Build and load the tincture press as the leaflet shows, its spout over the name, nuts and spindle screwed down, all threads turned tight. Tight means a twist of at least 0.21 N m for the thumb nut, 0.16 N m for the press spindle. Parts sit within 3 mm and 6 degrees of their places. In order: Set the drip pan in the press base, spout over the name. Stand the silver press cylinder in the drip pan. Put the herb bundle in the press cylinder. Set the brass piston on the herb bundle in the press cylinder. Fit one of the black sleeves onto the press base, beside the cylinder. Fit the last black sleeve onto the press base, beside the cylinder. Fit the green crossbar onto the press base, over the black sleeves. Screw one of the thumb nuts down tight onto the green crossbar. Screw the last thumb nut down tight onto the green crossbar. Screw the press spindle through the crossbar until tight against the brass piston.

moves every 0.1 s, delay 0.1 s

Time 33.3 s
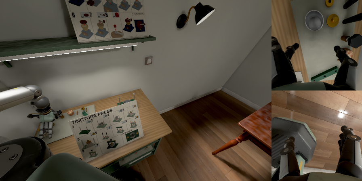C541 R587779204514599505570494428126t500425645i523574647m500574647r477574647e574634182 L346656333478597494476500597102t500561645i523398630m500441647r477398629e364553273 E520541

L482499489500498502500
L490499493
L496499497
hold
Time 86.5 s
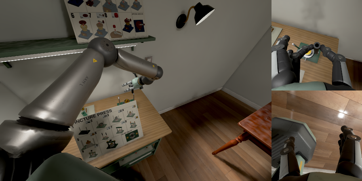C541 R586780204514599505569494428126t500425645i523574647m500574647r477574647e573634182 L494615403456566561581500558013t500517645i523421644m500485647r477420644e471526332 E520541

L502502502500500501500
L503501502
L503501502
L502502502
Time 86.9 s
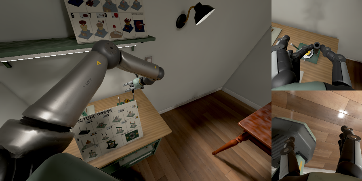C541 R586780204514599505569494428126t500425645i523574647m500574647r477574647e573634182 L495616404455565561581501558013t500517645i523421644m500485647r477420644e474528332 E520541

L501503501
L500504500
L499504500
L499504499
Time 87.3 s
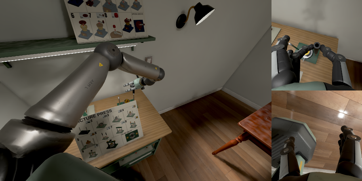C541 R586780204514599505569494428126t500425645i523574647m500574647r477574647e573634182 L496618405455565561581501558013t500517645i523421644m500485647r477420644e475530332 E520541

L499504499
L499504499
L499504499
L499503499
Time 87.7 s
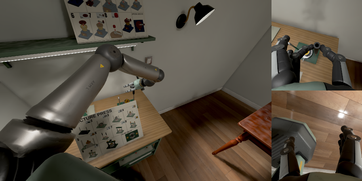C541 R586780204514599505569494428126t500425645i523574647m500574647r477574647e573634182 L496620405455565561581501558013t500517645i523421644m500485647r477420644e476531332 E520541

L499502499
hold
hold
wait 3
L497499499
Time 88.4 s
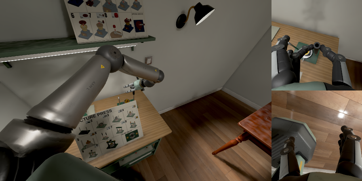C541 R586780204514599505569494428126t500425645i523574647m500574647r477574647e573634182 L496621405455565561581501558013t500517645i523421644m500485647r477420644e476532333 E520541

hold
hold
L498503499
L499509499
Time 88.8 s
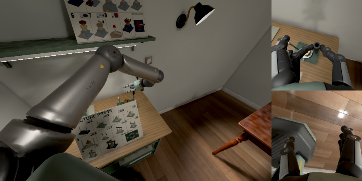C541 R586780204514599505569494428126t500425645i523574647m500574647r477574647e573634182 L495621405455565561581501558013t500517645i523421644m500485647r477420644e476532333 E520541

L499517500
L499524500
L499530499
L500531499
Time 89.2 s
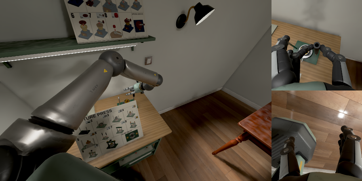C541 R586780204514599505569494428126t500425645i523574647m500574647r477574647e573634182 L495630405455565561581501558013t500517645i523421644m500485647r477420644e477537333 E520541

L499532499m500510496
L498532499r500501500
L498530499t500493497i500501501m500511495e504529502
L498528499t500491497m500513495r500501501e500529501
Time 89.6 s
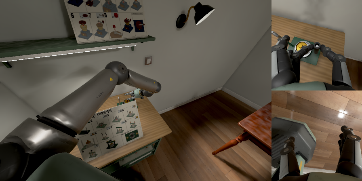C541 R586780204514599505569494428126t500425645i523574647m500574647r477574647e573634182 L496644405455565561581501558013t500517645i523421644m500486646r477421644e480548334 E520541

L498523499500500500500t500490496e500525500
L498516499t500489496m500515494e498520500
L498509499t500488495i500501500m500516493
L498504499t500489496m500514494r500501500
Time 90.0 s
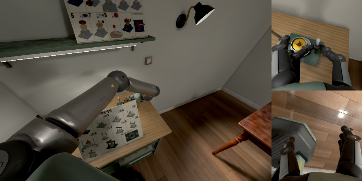C541 R586780204514599505569494428126t500425645i523574647m500574647r477574647e573634182 L496653405455565561581501558013t500517645i523421645m500486646r477421645e480559334 E520541

Lt500488495m500516493
Lt500486494m500518492
hold
hold
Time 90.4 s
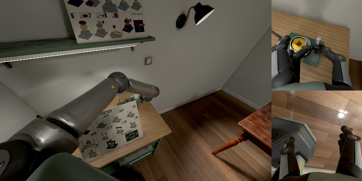C541 R586780204514599505570494428126t500425645i523574647m500574647r477574647e573634182 L496654405455565561581501558012t500517645i523422645m500487646r477423645e480560334 E520541

Lt500493498m500509497
L498498500t500501500m500501500
Lm500499500
hold
Lt500500499m500499500
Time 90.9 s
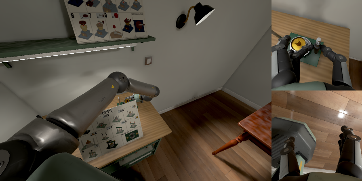C541 R586780204514599505569494428126t500425645i523574647m500574647r477574647e573634182 L496654405455565561581501558016t500519645i523422645m500485647r477422645e480560334 E520541

Lt500501500
L499498498t500504500i500498499m500495500r500498499
L500497497t500508500i500488494m500492500r500488494
L502495494t500507500i500486492r500486492
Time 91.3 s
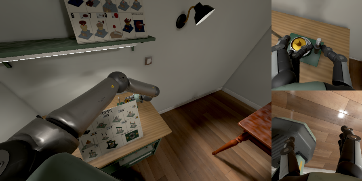C541 R586780204514599505569494428126t500425645i523574647m500574647r477574647e573634182 L496654405455565561581501558021t500521645i523421644m500482646r477421645e480560334 E520541

L504492492t500503500i500484490r500486492
L505488491i500486490r500487491
L505484490499501500500i500489492r500489492
L502479491498503499500
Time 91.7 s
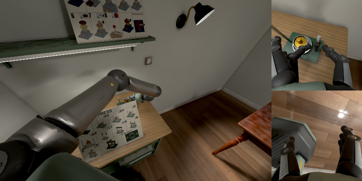C541 R586780204514599505569494428126t500425645i523574647m500574647r477574647e573634182 L498651402455565561581501558031t500526645i523404634m500477647r477405636e480557334 E520541

L497475493497504498500r500496496
L488472498494507497500
L482471502492510495500i500499499r500499499
L477472506491511495500
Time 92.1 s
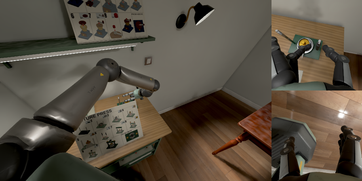C541 R586780204514599505570494428126t500425645i523574647m500574647r477574647e573634182 L496639400463571560586502550031t500525645i523398630m500476647r477401632e470546337 E520541

L475474508490511495500r500497498
L477479508490511495500r500496497
L481484506492510496500r500498498
L486490504494507498500
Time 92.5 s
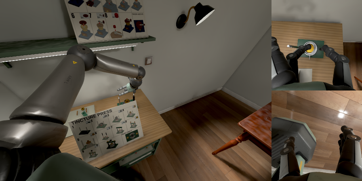C541 R586780204514599505569494428126t500425645i523574647m500574647r477574647e574634182 L487629403478581554594501535031t500525645i523397629m500476647r477398630e448534338 E520541

L491495502496504499500r500499499
L496497501e491504500
L498499500500501500500e496505501
Le500501500
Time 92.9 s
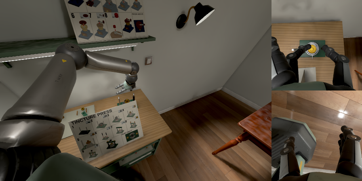C541 R586780204514599505570494428126t500425645i523574647m500574647r477574647e573634182 L484627404483584552595502530031t500525645i523397629m500476647r477399631e439532337 E520541

hold
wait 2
L500499499
hold
L501499499
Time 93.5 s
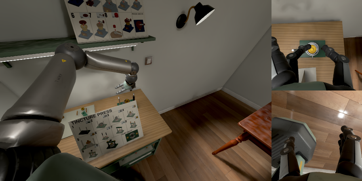C541 R586780204514599505569494428126t500425645i523574647m500574647r477574647e573634182 L484627404483584552596502529031t500525645i523397629m500476647r477399630e439532337 E520541

hold
hold
hold
B500500503
B498502513
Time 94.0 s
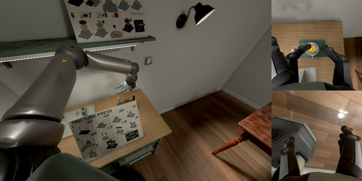C541 R586780204514599505569494428126t500425645i523574647m500574647r477574647e573634182 L484627404483584552596502529031t500525645i523397629m500476647r477399630e439532337 E520541

B496505528
B495508542
B494509554
B492511562
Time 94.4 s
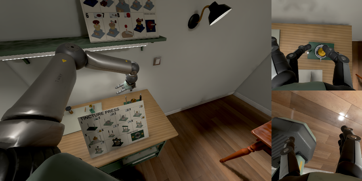C541 R585780204514599505570494428126t500425645i523574647m500574647r477574647e572634182 L484627404482584552596502529031t500525645i523397629m500476647r477399630e438532337 E520541

B491512569
L499499498 B491512571
B491512570
B491511567
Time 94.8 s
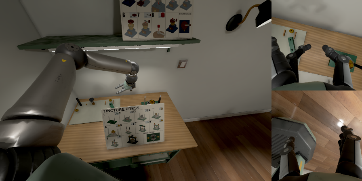C541 R586780204514599505569494428126t500425645i523574647m500574647r477574647e573634180 L484627404483584552596502529031t500525645i523397629m500476647r477399630e443532338 E520541

B492510560
B494509552
B495507539
B497504526
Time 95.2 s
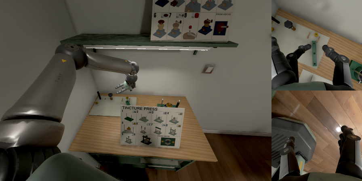C541 R587779204514599505569493428126t500425645i523574647m500574647r477574647e574634181 L484627404483584552596501529031t500525645i523397629m500476647r477399630e442532338 E520541

B499502511
hold
hold
hold
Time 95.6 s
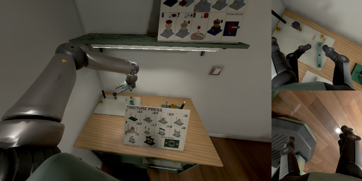C541 R586780204514599505569494428126t500425645i523574647m500574647r477574647e574634182 L484627404483584552596502529031t500525645i523397629m500476647r477399630e439532337 E520541

hold
hold
R500501500 L499501499
R500507500e500507501 L500507499e501508500
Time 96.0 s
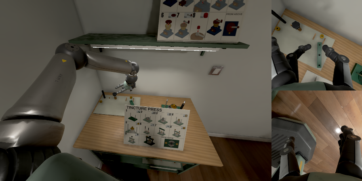C541 R586780204514599505569494428126t500425645i523574647m500574647r477574647e574634182 L484627404483584552596502529031t500525645i523397629m500476647r477399630e439532337 E520541

R499515500e500516499 L500515499e501516500
R499522499e499522502 L500521499e501522500
R500526499e498525509 L500524499e501524501
R500524500e498524507 L499523499e501524501
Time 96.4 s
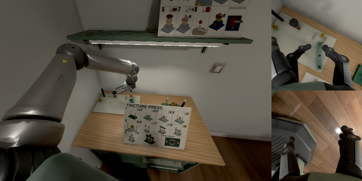C541 R586781204514599505569494428126t500425645i523574647m500574647r477574647e573634183 L484628404483584552596502529031t500525645i523397629m500476647r477399630e439531337 E520541

R500520500e500521501 L499520499e501521500
R500520499e501520500 L499519499e501520500
R500519500e501520499 L500518499e501520500
R500516500e502518494 L500515499e500519500
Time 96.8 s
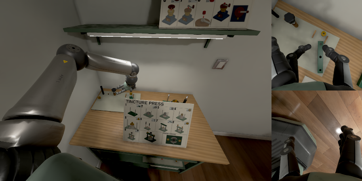C541 R586781204514599505569494428126t500425645i523574647m500574647r477574647e573634185 L484629404483584552596502529031t500525645i523397629m500476647r477399630e439532337 E520541

R500510499e503512489 L500509499e500514499
hold
hold
hold
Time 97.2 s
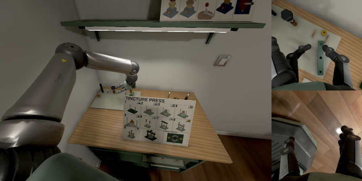C541 R586779204514599505569494428126t500425645i523574647m500574647r477574647e573634181 L484627404483584552596502529031t500525645i523397629m500476647r477399630e439532337 E520541

L499501499
hold
L498500500500499500500
L494499501500497500500
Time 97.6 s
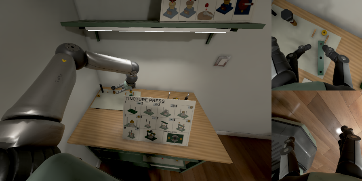C541 R586780204514599505569494428126t500425645i523574647m500574647r477574647e573634182 L484627404483584552596502529031t500525645i523397629m500476647r477399630e439532337 E520541

L488498503501494500500
L479498505502489500500
L470498508504485502500
L461497512507483504500
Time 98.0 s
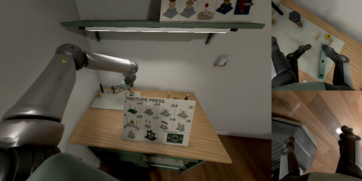C541 R586780204514599505569494428126t500425645i523574647m500574647r477574647e573634182 L477627406476583551591501541031t500525645i523397629m500476647r477399630e438532337 E520541

L454496514510483505500
L447496516511482506500
L445496517510483507500
L444496517509485507500
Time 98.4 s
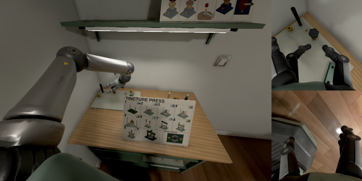C541 R586780204514599505569494428126t500425645i523574647m500574647r477574647e573634182 L455625413456572553577501564031t500525645i523397629m500476647r477399630e437535337 E520541

L446496517507488506500e496507501
L449496516504489504500e496507501
L456496514501490501500e496507501
L465497512500492499500e492510500
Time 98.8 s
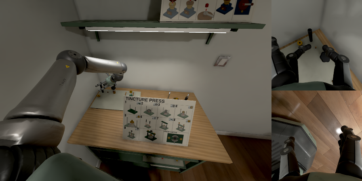C541 R586780204514599505569494428126t500425645i523574647m500574647r477574647e573634182 L435624419442565550565500576031t500525645i523397629m500476647r477399630e435538338 E520541

L474498508500494499500e493512501
L483499504
L491498502500498500500
L497498500500499500500
